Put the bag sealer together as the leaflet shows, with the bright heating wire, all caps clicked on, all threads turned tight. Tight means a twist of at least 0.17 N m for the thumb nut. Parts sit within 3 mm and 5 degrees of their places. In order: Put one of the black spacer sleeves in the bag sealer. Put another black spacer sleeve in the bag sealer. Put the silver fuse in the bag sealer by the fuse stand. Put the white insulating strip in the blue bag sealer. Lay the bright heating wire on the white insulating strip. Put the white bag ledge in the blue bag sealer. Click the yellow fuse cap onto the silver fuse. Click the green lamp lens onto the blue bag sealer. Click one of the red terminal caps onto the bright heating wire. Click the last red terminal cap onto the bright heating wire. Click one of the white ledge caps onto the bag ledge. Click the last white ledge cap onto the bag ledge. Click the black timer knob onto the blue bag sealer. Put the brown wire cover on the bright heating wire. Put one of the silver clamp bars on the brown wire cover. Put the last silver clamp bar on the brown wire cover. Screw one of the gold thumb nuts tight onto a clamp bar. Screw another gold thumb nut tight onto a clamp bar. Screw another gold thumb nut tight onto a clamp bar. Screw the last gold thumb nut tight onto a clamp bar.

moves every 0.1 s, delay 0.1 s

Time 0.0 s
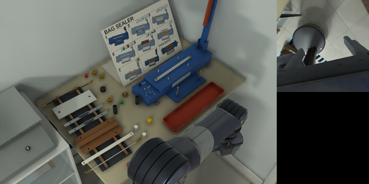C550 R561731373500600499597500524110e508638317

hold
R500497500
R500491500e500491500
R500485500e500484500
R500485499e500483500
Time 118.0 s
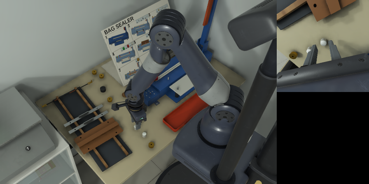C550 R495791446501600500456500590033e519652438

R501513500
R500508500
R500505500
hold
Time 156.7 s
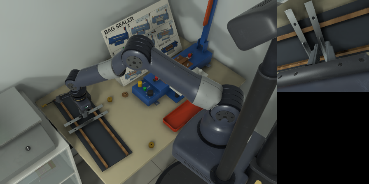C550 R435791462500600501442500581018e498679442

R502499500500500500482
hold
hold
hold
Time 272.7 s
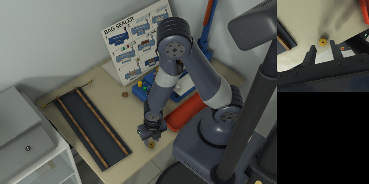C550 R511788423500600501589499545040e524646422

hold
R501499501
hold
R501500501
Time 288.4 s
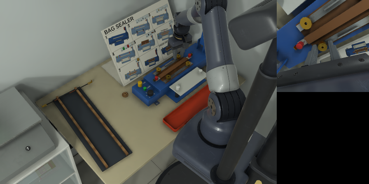C550 R550778543501600500411501455031e562658485

R501499500500496500500
R501499500500476500500
R500499499500455500500
R500499499500445500500
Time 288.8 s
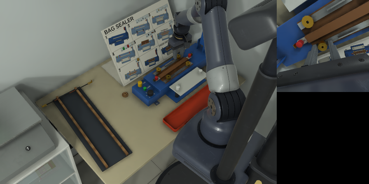C550 R550778543501600500425501434031e562658485

R500499499500444500500
R501500500500443501500
R501500500500444501500
R501499499500443500500
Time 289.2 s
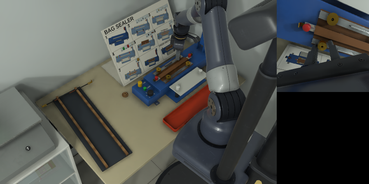C550 R550778543501600500500500400031e562658485

R500499499500444500500
R500499499500444500500
R500500499500443500500
R500500499500442500500
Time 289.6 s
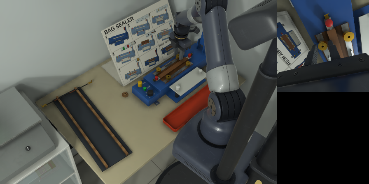C550 R550778543501600500575499434031e562658485

R500500499500443500500
R500499500500444500500
R500499500500443500500
R501499499500444500500
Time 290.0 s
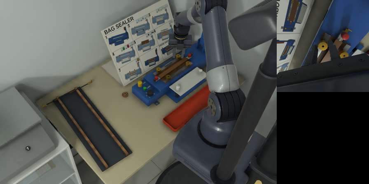C550 R550778543501600500599499514031e562658485

R501499499500443500500
R500499499500443500500
R500500500500443500500
R500500500500443500500
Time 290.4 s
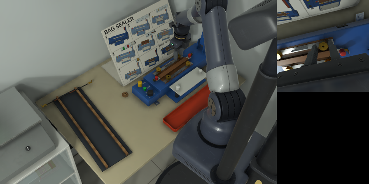C550 R550778543501600500555500584031e562658485

R501499499500443500500
R501499499500444500500
R500499499500447500487
R500500500500466500500
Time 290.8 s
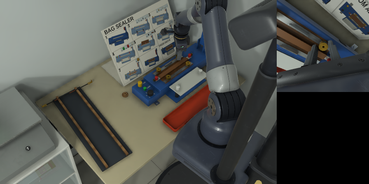C550 R550778543501600499474501596031e562658485

hold
hold
R501499499500504500500
R501499499501524500493
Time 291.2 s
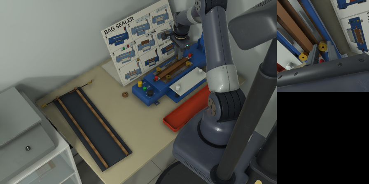C550 R550778543501600499455501590024e562658485

R501499499501545500504
R501499499500555500500
R501499498500558500500
R501499498500557500500
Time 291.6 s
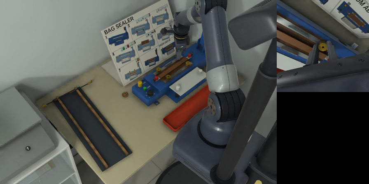C550 R550778543501600500520500598024e562658485

R501499498500557500500
R501499498500558500500
R501499498500558500500
R500499497500558500500
